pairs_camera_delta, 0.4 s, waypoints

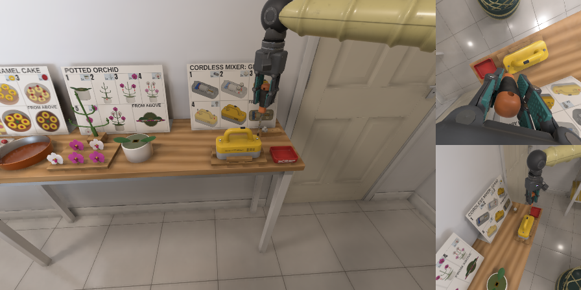R 155 -157 632, 0 79 61, -79 -38 48, 30. Camera 513, 0 -79 -61

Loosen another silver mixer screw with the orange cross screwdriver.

position x=-1 y=-1 z=-1 rotation rx=-0.1 ry=+39.6 rz=+31.3 grip=-9
